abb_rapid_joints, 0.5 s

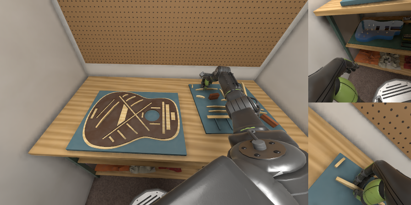R joints 43 54 -8 38 48 -55 -9, 512 -694 891, -1 0 -100, 88 -48 0, 4, tips 15 35 124, 24 54 126, 6 55 125, -10 40 64, -21 39 58. L joints -60 8 14 135 38 -47 1, 146 220 773, -8 -38 -92, -98 -13 14, 96, tips 15 12 123, 21 -106 124, 4 -106 125, -13 -107 122, -28 -104 102. Torso joints 462. Base. Head -29 46. Camera 91 -40 1434, 61 -33 -72, -48 -88 0
T_ROB_R: MoveAbsJ [43.1,53.6,-8.3,37.7,47.6,-54.5,-8.5], vmax, fine, tool0;
T_ROB_R: g_MoveTo 4.4;
T_ROB_R: Set_thumb [15.0,35.3,124.0];
T_ROB_R: Set_index [24.3,53.9,125.6];
T_ROB_R: Set_middle [6.1,55.4,125.3];
T_ROB_R: Set_ring [-9.6,40.4,64.3];
T_ROB_R: Set_little [-21.1,39.3,57.9];
T_ROB_L: MoveAbsJ [-60.1,7.7,14.3,135.2,37.8,-47.1,1.2], vmax, fine, tool0;
T_ROB_L: g_MoveTo 96.0;
T_ROB_L: Set_thumb [15.0,12.0,123.1];
T_ROB_L: Set_index [21.1,-105.7,124.2];
T_ROB_L: Set_middle [4.0,-106.2,125.3];
T_ROB_L: Set_ring [-12.5,-106.9,121.6];
T_ROB_L: Set_little [-28.1,-104.4,102.2];
Set_torso [462.3];
Set_base [0.0,0.0,0.0];
Set_head [-28.6,45.7];

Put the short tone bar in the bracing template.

T_ROB_R: MoveAbsJ [43.8,56.1,-8.2,43.5,47.1,-60.2,-5.4], vmax, fine, tool0;
T_ROB_R: g_MoveTo 0.0;
T_ROB_R: Set_thumb [16.3,43.2,122.0];
T_ROB_R: Set_index [22.5,49.2,123.8];
T_ROB_R: Set_middle [5.6,51.3,124.3];
T_ROB_R: Set_ring [-9.6,40.2,59.7];
T_ROB_R: Set_little [-20.1,39.3,54.9];
Set_head [-28.5,45.7];
